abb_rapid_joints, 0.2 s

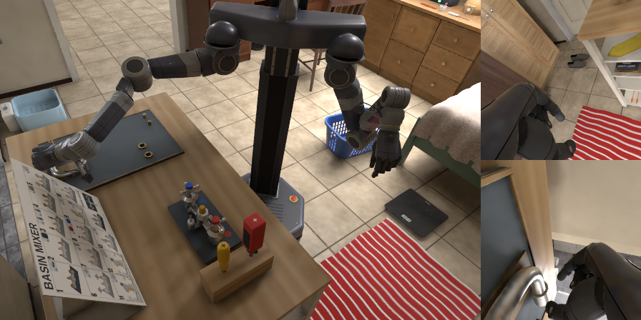R joints 58 84 -111 39 37 -68 33, 465 -738 898, -58 -55 -60, 69 -73 0, 20, tips 15 22 125, 15 71 126, 6 43 74, -10 40 66, -22 39 60. L joints 80 32 -38 130 47 -113 -5, 346 349 956, 0 0 -100, -100 0 0, 18, tips 15 -24 125, 15 -69 125, 6 -44 74, -10 -40 66, -22 -39 59. Torso joints 538. Base. Camera 1145 0 1693, -71 -8 -70, -16 99 4
T_ROB_R: MoveAbsJ [57.8,83.9,-111.0,39.4,37.1,-67.6,33.3], vmax, fine, tool0;
T_ROB_R: g_MoveTo 19.7;
T_ROB_R: Set_thumb [15.0,22.4,124.5];
T_ROB_R: Set_index [15.4,70.9,125.5];
T_ROB_R: Set_middle [6.1,43.4,74.1];
T_ROB_R: Set_ring [-9.9,40.2,65.9];
T_ROB_R: Set_little [-21.7,39.2,59.6];
T_ROB_L: MoveAbsJ [80.2,32.1,-38.2,130.5,47.3,-113.1,-4.9], vmax, fine, tool0;
T_ROB_L: g_MoveTo 17.6;
T_ROB_L: Set_thumb [15.3,-23.9,124.6];
T_ROB_L: Set_index [15.3,-69.3,125.4];
T_ROB_L: Set_middle [6.2,-43.7,74.3];
T_ROB_L: Set_ring [-10.0,-40.0,66.0];
T_ROB_L: Set_little [-21.6,-38.9,59.5];
Set_torso [537.7];
Set_base [0.0,0.0,0.0];

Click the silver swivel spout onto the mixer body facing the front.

T_ROB_R: MoveAbsJ [56.5,82.1,-113.1,36.8,37.5,-65.7,34.8], vmax, fine, tool0;
T_ROB_R: g_MoveTo 20.0;
T_ROB_R: Set_thumb [14.8,22.1,124.6];
T_ROB_R: Set_index [14.9,71.0,125.3];
T_ROB_R: Set_middle [6.0,43.2,73.3];
T_ROB_R: Set_ring [-9.9,40.5,65.5];
T_ROB_R: Set_little [-21.0,39.3,58.9];
T_ROB_L: MoveAbsJ [80.5,31.5,-38.5,130.5,46.9,-112.8,-5.4], vmax, fine, tool0;
T_ROB_L: g_MoveTo 17.5;
T_ROB_L: Set_thumb [15.1,-24.0,124.7];
T_ROB_L: Set_index [15.2,-68.5,125.0];
T_ROB_L: Set_middle [6.1,-43.0,73.9];
T_ROB_L: Set_ring [-10.0,-40.0,65.9];
T_ROB_L: Set_little [-21.4,-38.8,59.5];
Set_torso [539.9];
Set_base [0.1,0.2,0.0];
